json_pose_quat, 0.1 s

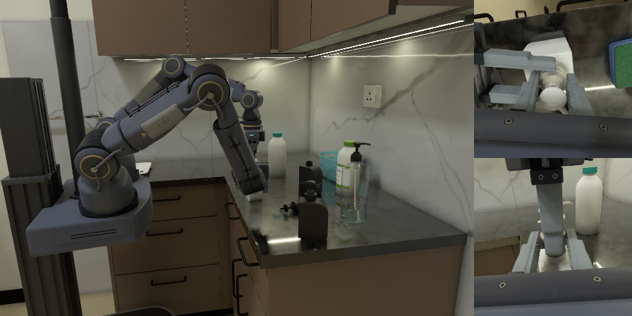R 538 -23 134, 33 94 0, 94 -33 1, 31. L 544 -14 138, 0 0 -100, 34 94 0, 32. Base. Camera 182 -1076 411, 27 94 -22, 96 -28 -3
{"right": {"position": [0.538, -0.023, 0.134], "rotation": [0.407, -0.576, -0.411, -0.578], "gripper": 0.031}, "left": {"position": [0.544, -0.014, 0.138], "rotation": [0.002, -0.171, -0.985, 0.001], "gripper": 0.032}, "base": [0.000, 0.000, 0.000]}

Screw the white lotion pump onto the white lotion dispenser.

{"right": {"rotation": [0.408, -0.576, -0.411, -0.577], "gripper": 0.069}, "left": {"position": [0.544, -0.014, 0.137], "rotation": [0.001, -0.174, -0.985, 0.000], "gripper": 0.000}}
